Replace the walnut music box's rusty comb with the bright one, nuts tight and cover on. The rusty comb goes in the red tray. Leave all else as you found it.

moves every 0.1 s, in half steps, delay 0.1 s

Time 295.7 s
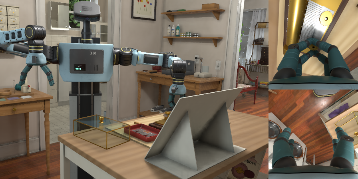C510 R397546546500600500599500515112t519434631i519566631m481566631r481434631e333504587 L564582586500600500413500550000t519500627i519495631m481498629r481504631e560525663

L496500503500602500500r500456453
L497500505500566500500i500546452m500537461
L496500503500532500500m500537462
Lr500455452
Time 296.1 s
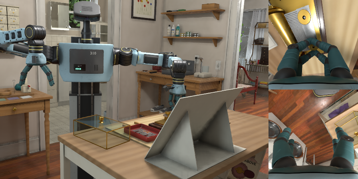C510 R397546547500600500599500515112t519434631i519566631m481566631r481434631e333504588 L563582586500600499454501589000t519500626i519493632m481500627r481505631e560525663

hold
hold
L498500502500522500500
L498500502500540500500r500454451
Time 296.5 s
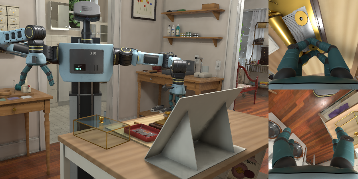C510 R397546546500600500599500515112t519434631i519566631m481566631r481434631e333504587 L563582586500600500458500591000t519500626i519493632m481500627r481506632e560525663

L498500502500538500500
hold
Li500547451r500453450
hold
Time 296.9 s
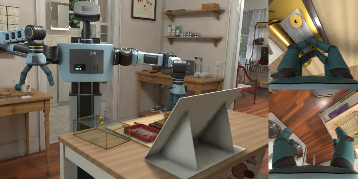C510 R397546546500600500599500515112t519434631i519566631m481566631r481434631e333504587 L563582586500600500475500597000t519499626i519493632m481501626r481508632e560525663

hold
L498490502500502498500t500476481i500546452m500536464r500453451
L498482502t500485490i500537469m500526479r500462468
L498472502t499507501i500509491m500499498r500490491
L498466500500498500500t499523504i500485499m500477504r500514498
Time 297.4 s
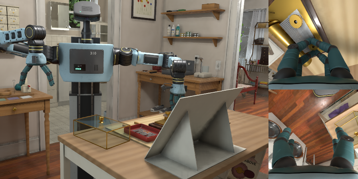C510 R397546546500600500599500515112t519434631i519566631m481566631r481434631e333504588 L563581586500600500476500597000t519500627i519493632m481501627r481508632e560525663

L487462496500488500500t500523504i500482500m500475505r500517499
L474462486500472500500
L445468472500440500500r500509501
L418476456500410500500
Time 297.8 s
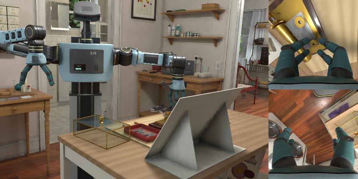C510 R397546546500600500599500515112t519434631i519566631m481566631r481434631e333504588 L562576585500600500471500596028t519523631i519479631m481479631r481522631e560524662

L398484445500388500500e492516433
L390490440500378500500
L385496439498372500500
L383498439498370500500
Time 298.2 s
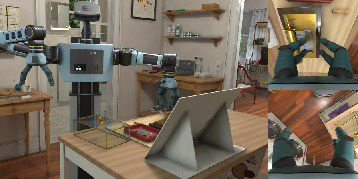C510 R397546546500600500599500515112t519434631i519566631m481566631r481434631e333504587 L548573577501600500426500567033t519525631i519476631m481475631r481525631e559527652

L385500439498370500500
L385498439498370502500
L385498439498370502500
L383498439498370502500
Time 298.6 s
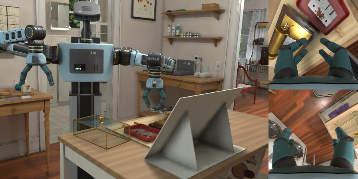C510 R397546546500600500599500515112t519434631i519566631m481566631r481434631e333504588 L530573567501600500400501502033t519525631i519475631m481475631r481525631e555531638

L383498439498370500500
L385498439498370500500
L385498439498370500500
L385498439498368500500
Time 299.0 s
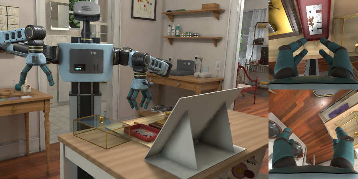C510 R397546546500600500599500515112t519434631i519566631m481566631r481434631e333504588 L512572557500600500424500435033t519525631i519475631m481475631r481525631e546534623

L385500439498368500500e421486421
L385500439498370500500e413480422
L385498439498370500500
L387498439498370500500
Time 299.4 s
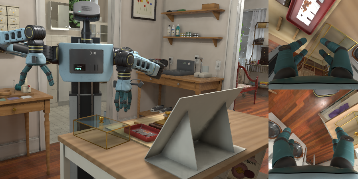C510 R397547546500600500599500515112t519434631i519566631m481566631r481434631e333504588 L491573545500600500495500400033t519525631i519475631m481475631r481525631e529532607

L390500442498374500500
L399504447498384500500
L421508460498410500500
L447510472498436500500
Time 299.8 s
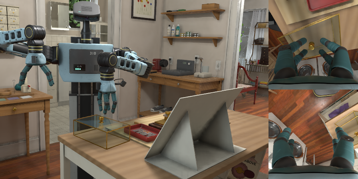C510 R396546546500600500599500515112t519434631i519566631m481566631r481434631e333504588 L475573537500600501553500415033t519525631i519475631m481475631r481525631e516531600

L472508486
L489504496496484501500
hold
L502500502498498500500
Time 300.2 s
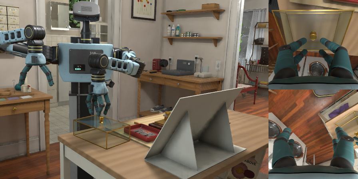C510 R396547546500600500599500515112t519434631i519566631m481566631r481434631e333504588 L468574533500600500574500433033t519525631i519475631m481475631r481525631e508530598

hold
hold
hold
L503506504
L503516506
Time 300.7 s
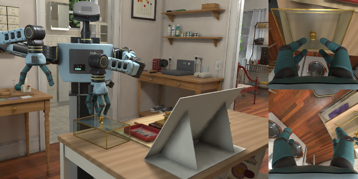C510 R396547546500600500599500515112t519434631i519566631m481566631r481434631e333504588 L468574532500600500574499433033t519525631i519475631m481475631r481525631e508531598

L503528506500500502500
L503536506
L503536504
L501532504
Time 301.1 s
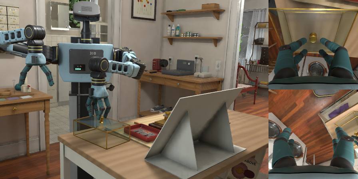C510 R396546546500600500599500515112t519434631i519566631m481566631r481434631e333504588 L468579533500600500574500433033t519525631i519475631m481475631r481525631e508532598

L501520504
hold
hold
hold
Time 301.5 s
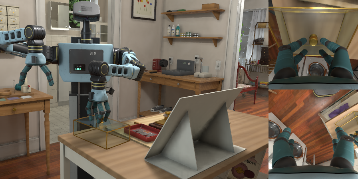C510 R396547546500600500599500515112t519434631i519566631m481566631r481434631e333504588 L468582533500600500574500433033t519525631i519475631m481475631r481525631e508534598

hold
hold
hold
L505498503
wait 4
Lt500489500i500511500m500511500r500489500
